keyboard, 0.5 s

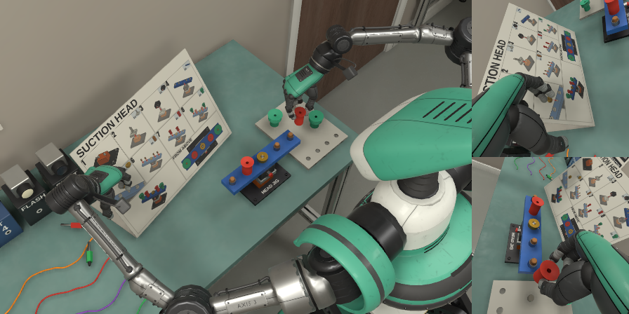R 161 1079 865, 5 99 -16, -94 -1 -33, 10, tips 15 28 123, 16 63 125, 7 45 62, -10 42 56, -22 42 51. L -280 1047 588, 0 100 0, -29 0 -96, 65, tips 15 -7 125, 24 -87 126, 7 -87 125, -10 -41 66, -21 -39 59. Base. Camera 2099, 0 83 56, 100 1 0

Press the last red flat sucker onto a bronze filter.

R> a52 f4 s55 q3 x10
